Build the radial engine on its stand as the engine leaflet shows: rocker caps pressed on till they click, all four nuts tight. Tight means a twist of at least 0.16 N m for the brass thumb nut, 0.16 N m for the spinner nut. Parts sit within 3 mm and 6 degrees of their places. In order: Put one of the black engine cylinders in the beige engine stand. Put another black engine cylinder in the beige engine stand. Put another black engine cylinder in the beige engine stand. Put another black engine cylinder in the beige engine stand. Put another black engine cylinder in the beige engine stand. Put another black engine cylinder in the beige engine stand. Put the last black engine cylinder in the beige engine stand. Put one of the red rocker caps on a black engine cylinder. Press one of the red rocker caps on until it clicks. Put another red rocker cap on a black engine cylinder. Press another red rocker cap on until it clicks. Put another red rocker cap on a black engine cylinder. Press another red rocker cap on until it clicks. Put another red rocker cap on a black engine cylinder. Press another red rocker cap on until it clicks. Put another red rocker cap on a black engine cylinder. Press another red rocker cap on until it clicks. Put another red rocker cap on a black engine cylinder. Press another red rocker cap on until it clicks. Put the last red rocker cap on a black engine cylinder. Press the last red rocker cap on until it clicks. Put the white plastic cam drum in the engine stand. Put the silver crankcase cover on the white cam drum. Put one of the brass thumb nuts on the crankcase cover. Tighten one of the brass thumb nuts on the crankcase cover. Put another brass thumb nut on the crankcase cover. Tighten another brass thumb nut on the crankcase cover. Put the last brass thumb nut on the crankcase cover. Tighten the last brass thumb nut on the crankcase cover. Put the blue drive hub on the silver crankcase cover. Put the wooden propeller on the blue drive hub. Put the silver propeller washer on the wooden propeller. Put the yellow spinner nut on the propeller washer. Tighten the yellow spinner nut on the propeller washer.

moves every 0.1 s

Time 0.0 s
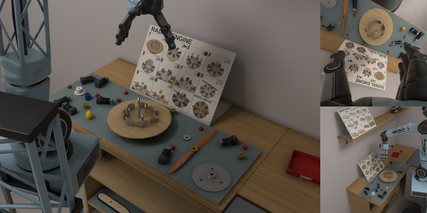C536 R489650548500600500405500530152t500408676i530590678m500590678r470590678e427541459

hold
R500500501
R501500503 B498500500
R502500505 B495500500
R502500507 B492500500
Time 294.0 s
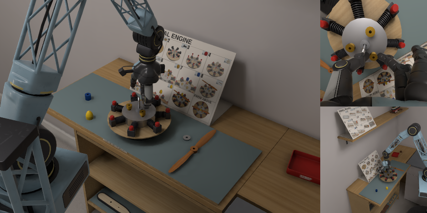C536 R488712546495600504470494595020t500477676i530606670m500520678r470606670e454556476

R500500500503452498500t500499500m500501500
R501500500503450499500t500498500m500502500
R500500500503450498500
R500500500503450498500i500505497m500502500r500505497
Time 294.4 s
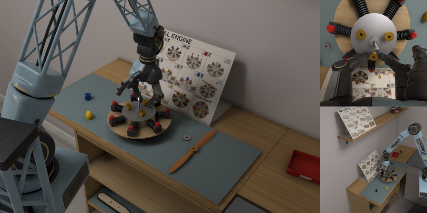C536 R488712546494600504414493550024t500475676i530607670m500522678r470607670e461557472

R500500500503450498500t500502500i500518487m500498500r500518487
R501500500503450498500t500503499i500516488m500495498r500516488
R500500500503453498500t500501500i500511491m500499500r500512491
R500500500502471499500t500501500m500498500
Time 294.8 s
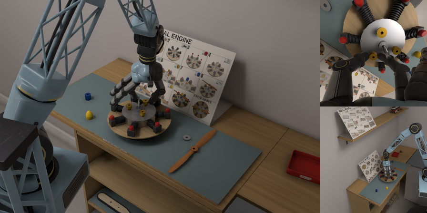C536 R488712545494600504402495483021t500476675i530623658m500520677r470624658e468559467

R500500500500494500500t500507498i500497503m500489497r500497503
R500500500499520501500t500512496i500493506m500481493r500493506
R500500500498539501500i500492506m500483493r500493506
R500499500497549502500t500509497i500492506m500486495r500492506
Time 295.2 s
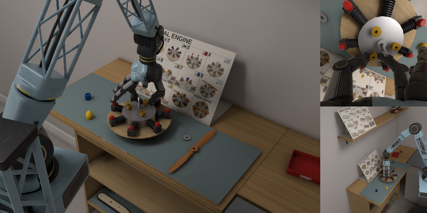C536 R488712546494600504402494518016t500479675i530616663m500518677r470618663e466558468

R500499500497551502500t500507498i500492506m500489496r500492506
R500499500497551502500t500505498i500492505m500492497r500492506
R500499500497550502500t500504499i500492505m500493498r500492505
R500500500497549502500t500503499i500492505m500495498r500494504
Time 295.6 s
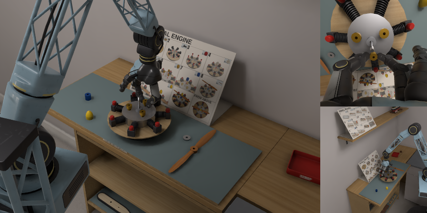C536 R488712546494600504441493580017t500478675i530607670m500519678r470608670e459557473

R500499500497548502500i500492504r500497502
R499499499497545502500t500502500i500496502m500495499r500498501
R500500500498528501500i500501500r500501499
R500500500500510500500i500504498
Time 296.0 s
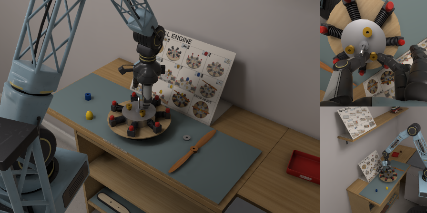C536 R488712546494600504489495599018t500478676i530604672m500519678r470606671e454556477

R500500499500501500500i500504498m500496498r500501499
R500500499t500502499i500505497m500498499r500502498
Rt500501500i500507496m500498499r500505497
Ri500505497m500498500r500504497
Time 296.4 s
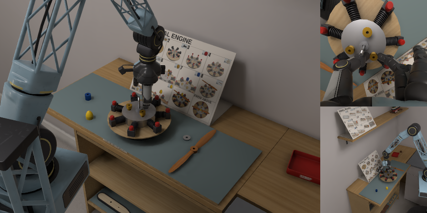C536 R488712546494600504489495599018t500478676i530610668m500520678r470610668e453556477

Ri500499501m500499500r500499500
R500500500500496500500t500499500i500495503m500500499r500496503
R500500500501479499500m500501500r500497502
R500500500503461498500
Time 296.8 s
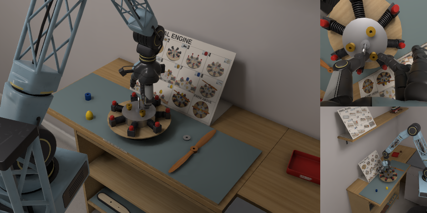C536 R488712546494600504469495595021t500477676i530606671m500521678r470607670e454556476

R500500500503452498500t500498500m500501500
R500500500503451498500t500497500m500503500
R500500500503451498500
R500500500503450498500i500506496r500506496
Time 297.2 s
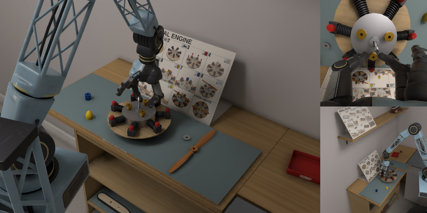C536 R488712545495600504413493549026t500474676i530606671m500523678r470607670e461557472

R500500500503449498500t500501500i500519486m500499500r500518487
R500500500503449498500t500506499i500516488m500492498r500515489
R500500500502454498500t500502500i500512491m500498500r500511491
R500500500501473499500t500504499i500504497m500495499r500503497
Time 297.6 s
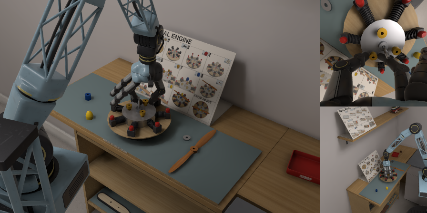C536 R488712545495600504402495482020t500477676i530623658m500520678r470623658e468559467

R500500501500496500500t500508497i500494505m500489496r500494505
R500500500499523501500
R500500500498542502500t500507498i500489508m500491497r500492506
R500499500497550502500i500494504r500492506
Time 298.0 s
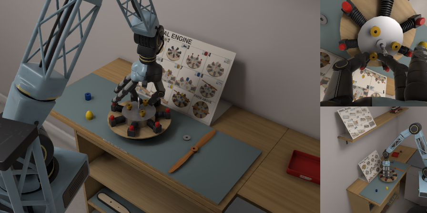C536 R488712546494600504402493521017t500478675i530610669m500518677r470615664e466558469

R500499500497551502500t500505499i500497502m500492498r500492505
R500499500497550502500m500493498r500492505
R500499500497549502500t500504499i500503498m500494498r500492505
R500500500497549502500t500503499i500505497m500496498r500492505
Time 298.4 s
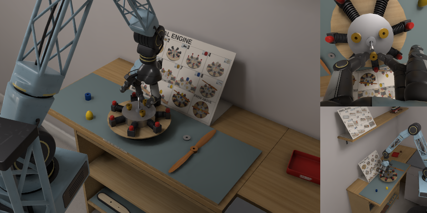C536 R488712546494600504442493581017t500478676i530606672m500519678r470606670e459557473

R500500500497548501500t500502499i500507495m500497499r500495503
R499500499498544501500t500501500i500505497m500498500r500500499
R499499500499526501500i500498501m500499500r500503498
R500499499500503500500t500499500i500495504m500499500
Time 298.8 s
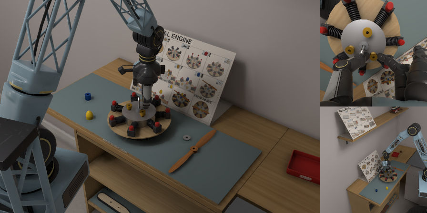C536 R488712546494600505488495599019t500477676i530609669m500520678r470605671e453556476

R501500500501478499500m500500499
R500500500502459498500m500501500
R500500499502451498500t500499500
R500500499502451498500t500497500m500503500
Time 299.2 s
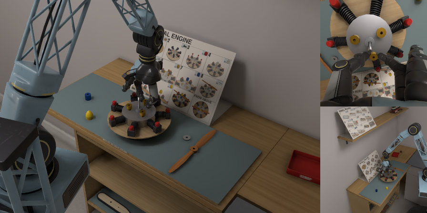C536 R488712545495600504435494576022t500476676i530604673m500521678r470606670e457557474

R500500500503451498500
R500500501503450498500t500498500i500505497r500503498
R500500500503449498500t500501500i500521484m500499500r500519487
R500500500503449498500t500506498i500519485m500492498r500516489
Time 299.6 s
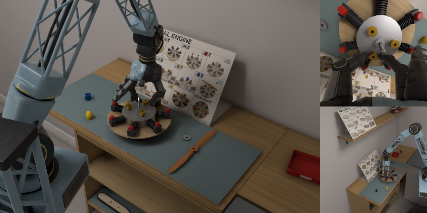C536 R488712546495600504401494512024t500475676i530615665m500522678r470618663e464558469

R500500500502456499500t500502500i500515488m500499500r500513490
R501500500501475499500t500504499m500495499r500503497
R500500501500499500500t500509497i500496503m500488495r500499501
R499500500499525501500t500512496i500492507m500482493r500493506
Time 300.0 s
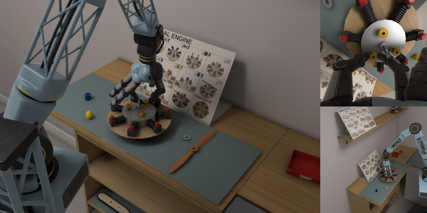C536 R488712546494600504401495488017t500478675i530621660m500518677r470622659e468559467

R500500500498542502500t500510496m500485494
R500500500497550502500t500510497i500492506m500486495r500491507
R500500500497551502500t500508497i500492506m500488496r500492506
R500499500497550502500i500493505m500489496r500493505
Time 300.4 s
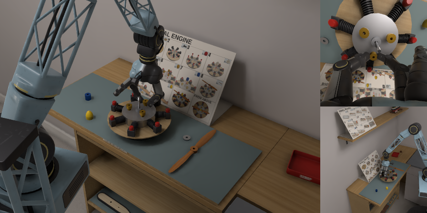C536 R488712546494600504418493556016t500479675i530612668m500518677r470612668e462557471

R500499499497549502500t500507498i500493505r500495504
R500500500497549502500i500495503m500490496
R500500500497549502500t500506498i500498501m500490497
R500499499498543501500m500491497
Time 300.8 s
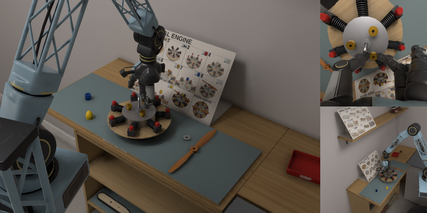C536 R488712546494600504476495597017t500479675i530606671m500518677r470606671e455557476

R499499499499524500500i500497501
R499500499500508500500t500505498i500496502m500492497
R500500500i500495503
Rt500505499i500494503
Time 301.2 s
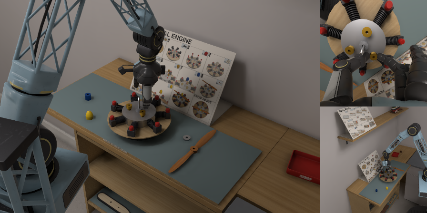C536 R488712546494600505490495599017t500478675i530602673m500518677r470606672e453556476

Rt500503499i500497501m500495498r500501499
R500500499499498500500t500501500i500501499m500499500r500501500
R500500499500492500500t500500499i500504498m500501500r500501500
R500500500501475499500t500499500i500504498
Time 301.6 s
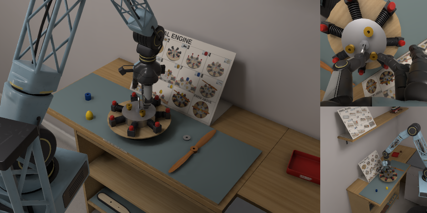C536 R488712545494600504480495598019t500478675i530602673m500520677r470606672e454556476

R500500500502459499500t500499500m500501500
R500500500503452498500t500499500
R500500500503451498500t500498500m500501500
R500499500503450498500
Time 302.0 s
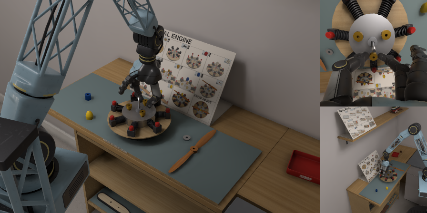C536 R488712545494600504422493562022t500476675i530603672m500521678r470605672e459557473

R500500500503449498500
R500500500503449498500t500502501i500521485m500498501r500520485
R500500500503450498500t500504499i500519486m500493498r500519486
R500500501503458499500t500501500i500517487m500499500r500516487
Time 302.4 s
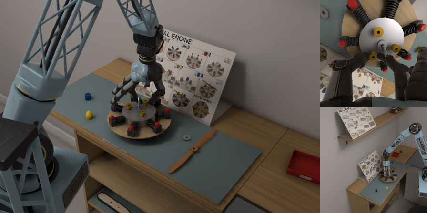C536 R488712546494600504400495492019t500477676i530620661m500519677r470621660e466558468

R500500500501477499500t500503499i500505496m500495498r500505495
R500500500500501500500t500506498i500494505m500491497r500498502
R500500500499527501500t500508497i500493506m500487495r500493505
R500500500498544502500i500492506m500488496r500492506
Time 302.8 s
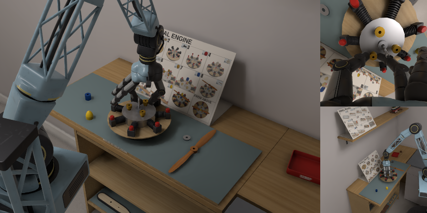C536 R488712546494600504400494505017t500478675i530618663m500518677r470616664e467559467

R500499500497550502500t500507498i500492506r500492506
R500499500497551502500i500492506m500489496r500492505
R500500499497550502500t500506498i500492505m500490496r500492505
R500499499497549502500i500492505m500491497r500493505
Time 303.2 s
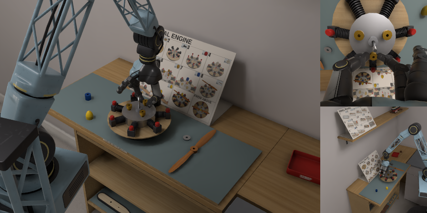C536 R488712546494600504431493572017t500478675i530608670m500518677r470607670e460557472

R500499499497549502500t500505498i500493504m500492497r500492505
R500500499497549502500t500504499i500492504r500495503
R500500499497541502500t500503499i500497502m500495498r500500499
R499499500499522501500t500501500i500503498m500499500r500505497
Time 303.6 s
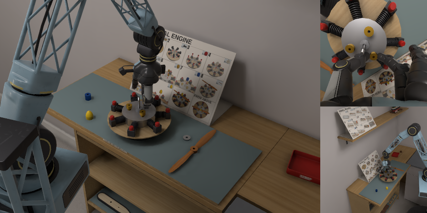C536 R488712546494600504487495599017t500478675i530602673m500519677r470602673e454556476

R499499500500498500500t500499500i500505497m500500499
R500500499501473499500m500501500
R500500500502457498500t500499500
R500500500503451498500t500498500m500501500
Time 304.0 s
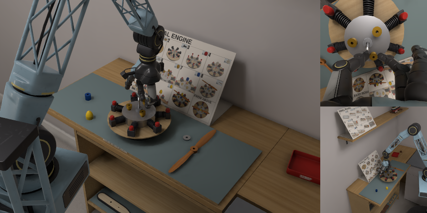C536 R488712546494600504448494585021t500476675i530606671m500521678r470606671e456557475

R500500500503450498500t500498500m500501500
R501500500503450498500
R501500500503450498500i500508495r500506496
R500500500503450498500t500503500i500519486m500499500r500518486
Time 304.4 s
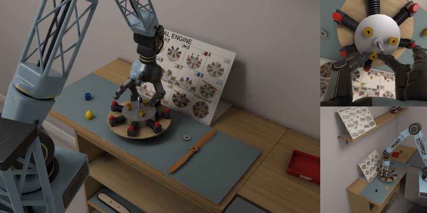C536 R488712545494600504404493527023t500475675i530610668m500521678r470609669e463558470

R500500500503449498500t500504499i500515489m500493498r500515488
R500500500503459499500t500511496i500503498m500482493r500504496
R500500500501479499500t500514495i500492506m500478491r500492506
R500500500500505500500t500511496i500492506m500482493r500492506
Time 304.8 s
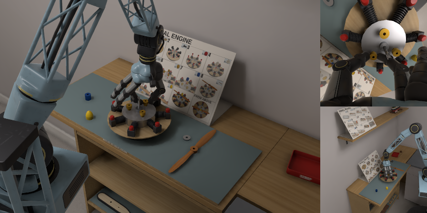C536 R488712546494600504402495481016t500479675i530616664m500518676r470615664e468559467

R500499500498529501500t500511496i500492506r500492505
R500499500498545502500t500510497i500492505m500484494r500492505
R500500500497550502500t500509497i500492505m500485495r500492505
R500499499497551502500i500492505m500486495r500492505
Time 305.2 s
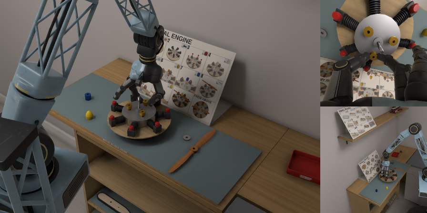C536 R488712546494600504410493543016t500479675i530607670m500518677r470606670e463558470

R500500500497550502500t500508497i500492505m500487495r500492504
R500500500497549502500t500506498i500492504m500488496r500492504
R500499499497549502500m500489496r500493504
R500499499497549502500t500505498i500496502m500490496r500495503
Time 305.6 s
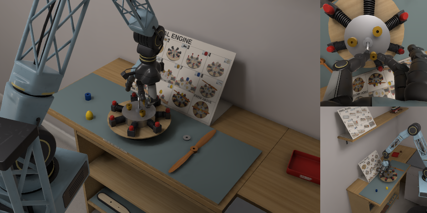C536 R488712546494600504463494593016t500479675i530598675m500518677r470597675e456557475

R500500499498539501500t500505499i500496502
R499500499499520501500m500491497
hold
R500500499i500499500
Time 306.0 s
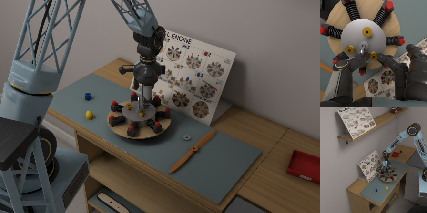C536 R488712546494600505489495599017t500478675i530594677m500519677r470595676e453556476

Rt500504498m500492497
Rt500502499m500495498
Rt500501500m500499500
R499500500500490499500t500499500m500501500
R499500500501471498500
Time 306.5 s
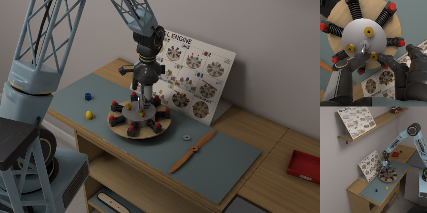C536 R488712546494600504478495597019t500477675i530594676m500520678r470595676e454556476

R500500500502456498500t500499500m500501500
R501500500503451498500t500499500
R501500500503451498500t500498500m500502500
R500500500503451498500t500498500
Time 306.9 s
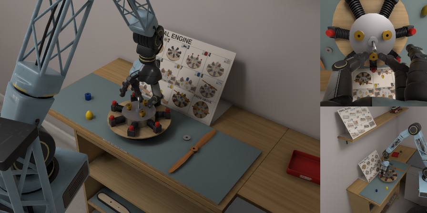C536 R488712546495600504419493559023t500476675i530594676m500522678r470595676e459557472

R500499500503450498500t500499500i500515492m500500501r500515492
R500499500503449498500i500530481m500499500r500530481
R500500500503449498500t500506498i500524485m500490497r500524485
R500501500502461499500t500502501i500516488m500498500r500515488
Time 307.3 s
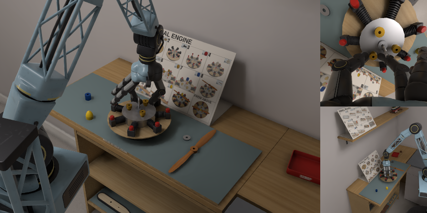C536 R488712545495600504401495489019t500477675i530620661m500519677r470621661e466558467

R500500500501482500500t500503499i500505496m500494498r500505496
R500500500500507500500t500507498i500497503m500486495r500498502
R500500500498531501500t500510496i500493506m500482493r500492506
R500500500497546502500t500507497i500492507m500487495r500493506
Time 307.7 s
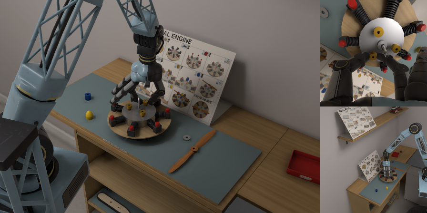C536 R488712546494600504401494509016t500478675i530619662m500517677r470618663e466558468

R501499500497551502500t500507498i500492506m500488496r500492506
R500499500497551502500t500506498i500492506m500489496r500492506
R500500500497550502500i500494504m500490497r500492506
R500500500497549502500t500505499m500491497r500492505
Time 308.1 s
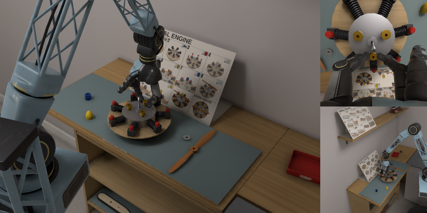C536 R488712546494600504434493575017t500478675i530607671m500518677r470610669e459557473

R500499499497548502500t500504499m500492497r500495503
R500499499497548502500i500502499r500498501
R500500499498537501500t500502500i500502499m500496499r500502499
R500500499499518500500t500500499m500499500
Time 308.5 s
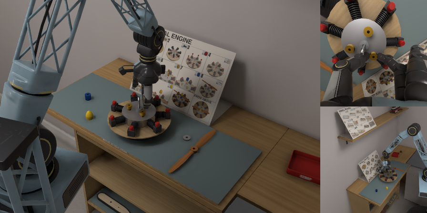C536 R488712546494600504487495599018t500478675i530606672m500519678r470607671e454556476

R500500499500493499500t500499500m500501500
R500500499501469499500
R500500500502455499500t500499500
R500500500503451498500t500498500i500501499m500501500r500501499
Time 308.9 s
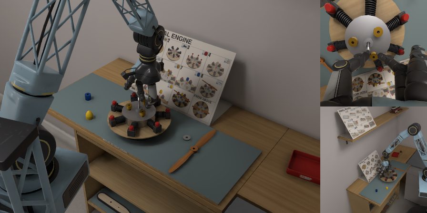C536 R488712545494600504444494583021t500476675i530606671m500521678r470608670e457557475

R500500500503450498500t500497500m500501499
R500500500503450498500
R501500500503450498500t500500501i500514489m500499500r500517487
R500500500503449498500i500518486m500501501
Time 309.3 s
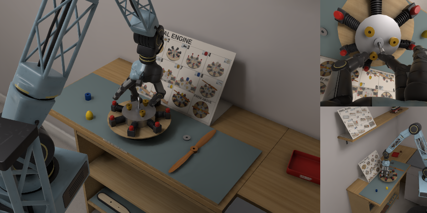C536 R488712545494600504406493532024t500474675i530610669m500521677r470612667e463558470

R499500500503449498500t500504499i500513490m500494498r500511491
R500500500502463499500t500513496i500500499m500481493r500499500
R501500500501484500500t500519492i500492506m500471487r500493506
R500499501500510500500t500513495i500492506m500479492r500492506
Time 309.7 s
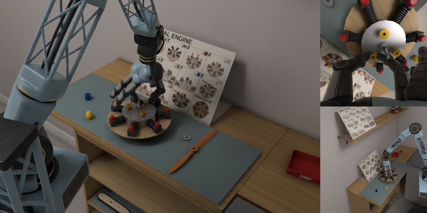C536 R488712545494600504402495481015t500479675i530616663m500517676r470619662e469559467

R500499500499533501500t500510496i500492506m500484494r500492506
R500499500498547502500t500508497i500492505m500486495r500492506
R500499500497551502500t500507498i500492505m500487496r500492505
R500499500497551502500i500492505m500488496r500492505
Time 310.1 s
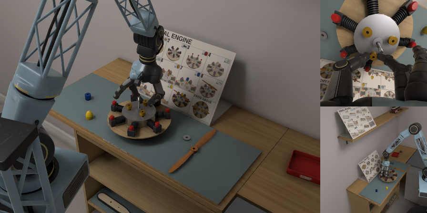C536 R488712546494600504412493547016t500478675i530607670m500518677r470608669e463558470

R500499500497550502500t500506498i500492505m500489496r500492505
R500500500497549502500t500506498i500492505m500490496r500492505
R500500500497548502500t500505499i500492504m500492497
R500499499497548502500t500504499r500497502
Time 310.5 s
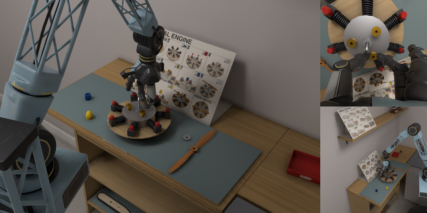C536 R488712546494600504465494594017t500478675i530597675m500518677r470600675e456557475

R500499499498536501500m500493498r500499500
R500500499499517501500t500503499i500498501m500493498r500500499
Ri500500499m500494498r500501499
Rt500502499i500502499r500499500
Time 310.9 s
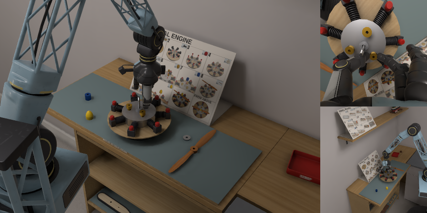C536 R488712546494600505489495599017t500478675i530596675m500519677r470600674e453556477

Ri500504498m500495498r500500499
Rt500501499i500501500m500498499r500499500
R500500500500499500500t500501500i500498501m500499500r500501500
R500500500500486499500t500499500m500501500
R500500500502467498500
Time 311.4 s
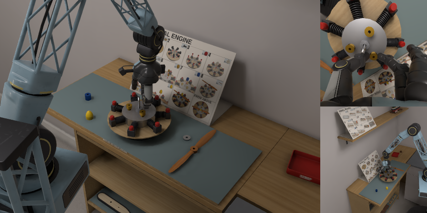C536 R488712546494600504475495597020t500477675i530596676m500520678r470600674e454556476

R500500500503454498500t500498500m500501500
R500500499503451498500t500498500m500501500
R500500500502451498500t500498500m500502500
R500500500503450498500t500499500
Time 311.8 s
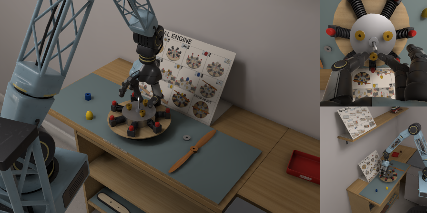C536 R488712545494600504417493556024t500475676i530596676m500522678r470600674e460557472

R500499500503450498500t500501500i500529481m500499500r500525482
R500499500503450498500t500501500r500525483
R500500501503450498500t500499500m500501500
R500501501502464499500t500503500m500499500r500507494
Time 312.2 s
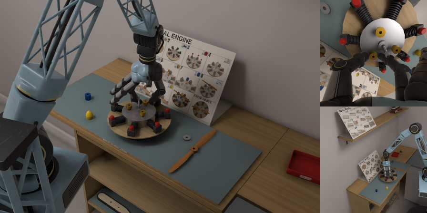C536 R488712546494600504401495486023t500475676i530623658m500522678r470624657e467559467

Rt500506498i500500501m500490497r500499500
R499500500499513501500t500513495i500493506m500479492r500495504
R500500500498536501500t500499500i500500499m500501500r500503497
R500499500498548502500t500502500i500501499m500497499r500505496
